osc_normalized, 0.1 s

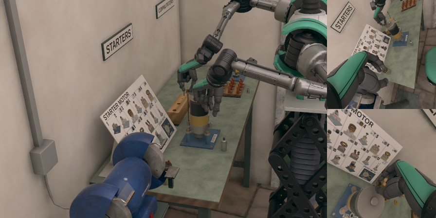R 458 -5 242, 0 0 -100, 100 -8 0, 6, tips 15 32 124, 15 62 125, 7 44 69, -10 41 61, -22 39 56. L 273 370 343, 0 -1 -100, -64 77 -1, 24, tips 15 -27 124, 23 -67 125, 6 -66 125, -10 -41 66, -21 -39 60. Base. Camera 5 1592 956, 30 -85 -44, -95 -31 -5

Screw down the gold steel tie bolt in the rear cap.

[-0.005, -0.002, 0.001, -0.002, 0.000, 0.298, 0.86, 0.000, 0.000, 0.000, 0.000, 0.000, 0.000, 0.000, 0.000, 0.000, 0.000, -0.001, 0.007, 0.000, 0.000, 0.000, 0.000, 0.000, 0.000, 0.000, 0.000, 0.000, 0.49, 0.000, 0.000, 0.000, 0.000, 0.000, 0.000, 0.000, 0.000, 0.000, 0.000, 0.000, 0.000, 0.000, 0.000, 0.000, 0.000, 0.000, 0.000]
